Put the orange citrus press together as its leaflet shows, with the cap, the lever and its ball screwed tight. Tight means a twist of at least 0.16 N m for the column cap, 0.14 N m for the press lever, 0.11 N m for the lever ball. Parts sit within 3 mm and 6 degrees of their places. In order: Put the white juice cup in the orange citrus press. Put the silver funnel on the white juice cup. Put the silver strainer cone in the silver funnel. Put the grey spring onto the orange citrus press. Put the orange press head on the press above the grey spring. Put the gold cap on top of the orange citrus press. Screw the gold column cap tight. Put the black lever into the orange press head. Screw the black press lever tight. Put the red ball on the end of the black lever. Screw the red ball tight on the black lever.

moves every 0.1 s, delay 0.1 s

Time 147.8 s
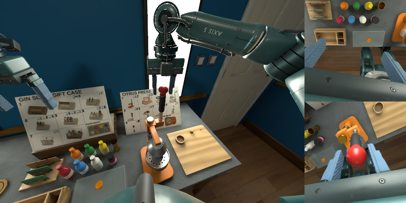C537 R514551333500600500600500510048e583513306 L420545305500600500600500505110e375520253

hold
R501500500500500500460
R501500500500500500460
R500500500500500500460
R499500500500500500464
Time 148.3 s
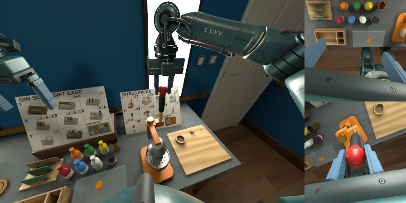C537 R514551333500600500599500510035e583513306 L420545305500600500600500505110e374520253

hold
hold
R500500500500513500500
R500500500500535500500
R500500500500550500500e501489495
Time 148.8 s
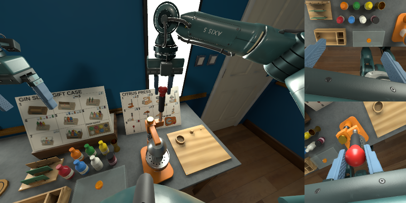C537 R514551333500600500597500476035e583512306 L420545305500600500600500505110e374520253

R500500500500555501500
R500500500500555501500
R499500500500555500500
R499500500500555500500e499488495
R499500500501555500500
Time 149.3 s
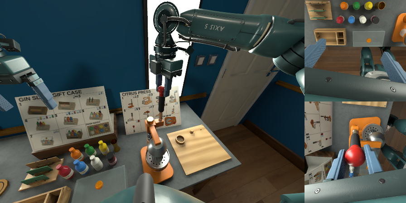C537 R514551333500600499538499407035e583506303 L420545305500600500600500505110e374520253

R500500500501555500500
R500500500500555500500
R500500500500556500500e498488493
R500500500501556500500
R500500500501555500500
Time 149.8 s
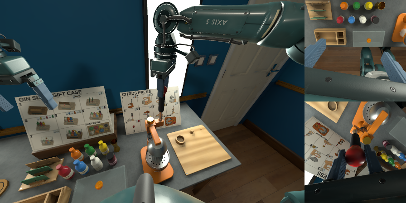C537 R514551332500600500431500428035e582500300 L420545305500600500600500505110e375520253

R500500500500555500500
R500500500500555500500e495485492
R500500500500556500500
R500499500500555500500
R500499500500555500500
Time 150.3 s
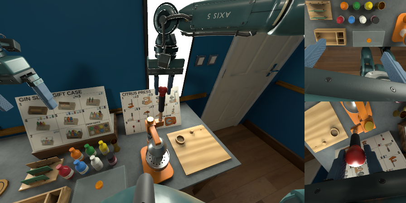C537 R514551332499600500403499524035e580493296 L420545305500600500600500505110e375520253

R500499500500555500500e492485490
R500499500500555499500
R500499500500556500500
R500499500500555500500
R500499500500543500500
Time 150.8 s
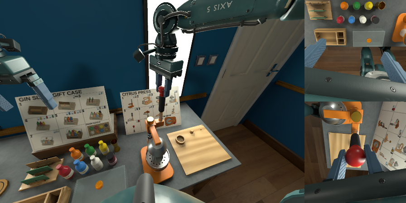C537 R514551332500600500469500595035e576486290 L420545305500600500600500505110e374520253

R500499500500521500500
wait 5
R500498500
hold
hold
R500498500500500500514
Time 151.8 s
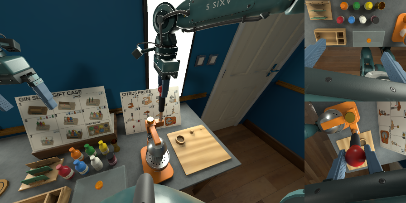C537 R514551332500600500479500598035e576485289 L420545305500600500600500505110e375520252

R500498500500500500513
hold
hold
R500501500500489499500
R500501500500468499500
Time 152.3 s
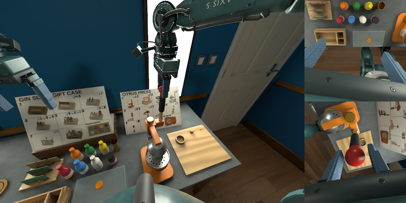C537 R514551333500600500473500596048e576485290 L420545305500600500600500505110e375520253

R501500500500453500500e507510508
R501500500499448500500
R500500500500448500500
R500501500500448500500
R500500500500448500500
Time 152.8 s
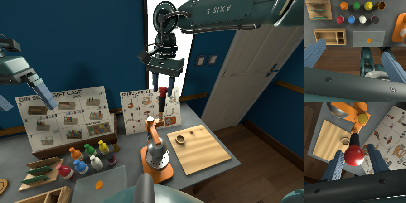C537 R514551332500600500406500534048e580492295 L420545305500600500600500505110e375520253

R500500500500448499500
R500500500500448499500e503510506
R500500500500448500500
R500500500500448500500
R500500500500448500500
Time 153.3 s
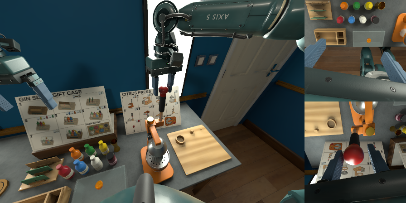C537 R514551332500600500420500441048e582498299 L420545305500600500600500505110e375520253

R500500500500448500500e502509505
R500500500500448500500
R500500500500448500500
R500500500500448500500
R500501500500449499500
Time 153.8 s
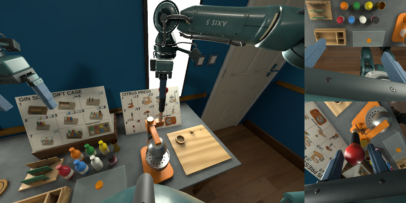C537 R514551332500600500505500400048e583505302 L420545305500600500600500505110e375520253

R500501500500448499500e500507504
R500500500500448500500
R500500500500448500500
R500500500500448500500
R500500500500448499500
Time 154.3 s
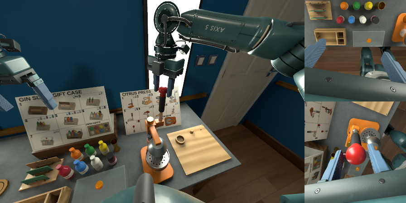C537 R514551332500600500586500449048e583510305 L420545305500600500600500505110e374520253

R500500500500448499500e498506503
R500500500500448499500
R500500500500448500500
R500500500500448500500
R500500500500460499500
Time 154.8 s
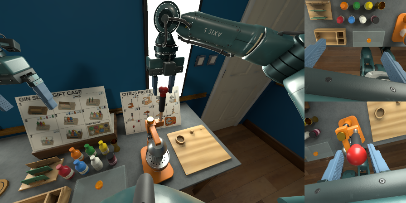C537 R514551332500600500586500550048e583514307 L420545305500600500600500505110e374520253

R499500500500481499500
R500500500500495500500
hold
R500500500500501500460
R500500500500500500460
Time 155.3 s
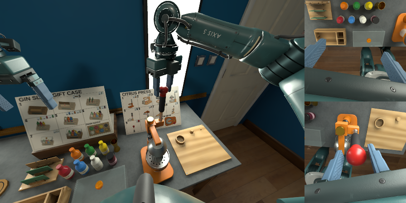C537 R514551332500600500581500558048e582515307 L420545305500600500600500505110e374520253

R500500500500500500460
hold
hold
R500500500500500500460
R500500500500500500462
hold
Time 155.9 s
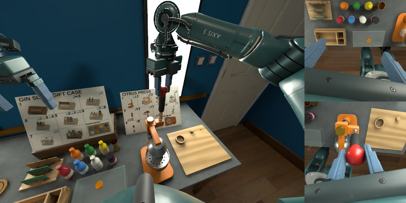C537 R514551332500600500581500558035e582515307 L420545305500600500600500505110e375520253

R500500500500512500500e501490496
R500500500500533500500e501482493
R500500500500548500500
R500500500500552500500e500488495
R500500500500552500500
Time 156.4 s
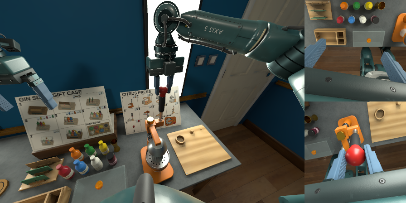C537 R514551333500600500600500500035e583509305 L420545305500600500600500505110e374520253

R500500500500553500500
R500500500500553500500e500490495
R499500500500553500500
R499500500501552500500
R500500500501552500500e499488494
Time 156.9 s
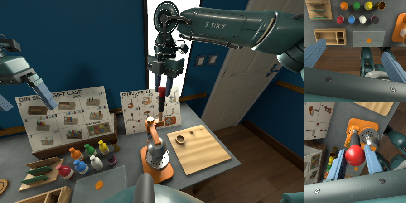C537 R514551333500600499562500422035e582504302 L420545305500600500600500505110e374520253

R500500500500553500500
R499500500500553500500
R499500500500552500500
R500500500500552500500
R500500500501553500500
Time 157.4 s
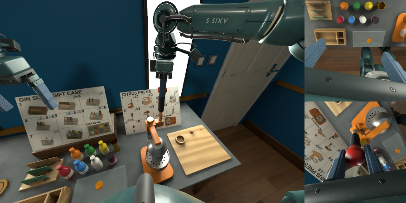C537 R514551333500600499459499409035e582499299 L420545305500600500600500505110e374520253

R500500500500553500500
R500500500500553500500
R500500500500552499500
R500500500500552500500e493485490
R500500500500553500500
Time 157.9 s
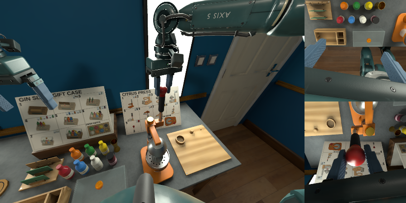C537 R514551332500600500403500475035e580492295 L420545305500600500600500505110e374520253

R500499500500553500500
R500499500500553500500
R500499500500553500500
R500499501500553500500
R500500501500554500500e488485488
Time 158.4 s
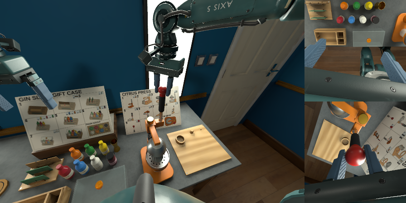C537 R514551332500600500426500567035e576486290 L420545305500600500600500505110e375520253

R500500500500555500500
R499500500500543500500
R499500500500522500500
hold
hold
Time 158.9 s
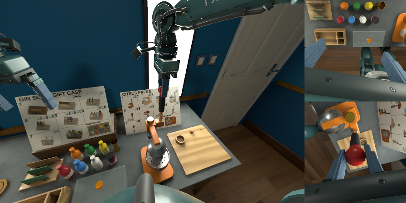C537 R514551332500600500484500599035e572481286 L420545305500600500600500505110e375520253

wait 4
R501501501
hold
hold
R500501502500498500500
R499501503500494500500
R499500504500492500500
R498500504500492500500
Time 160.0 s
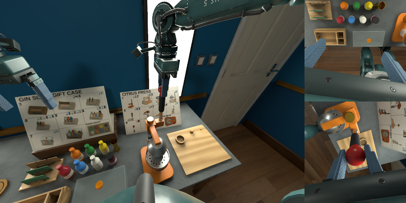C537 R514551333500600499477501597035e572482288 L420545305500600500600500505110e374520253

hold
hold
hold
R500501500501500500514
R500501500501500500513
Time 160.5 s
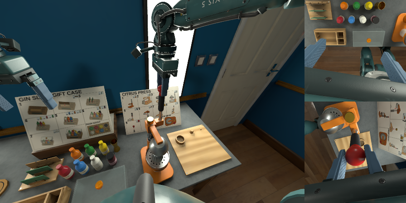C537 R514551334500600500473500596036e572482288 L420545305500600500600500505110e374520253

hold
hold
R500493500
R500482500
R501475499
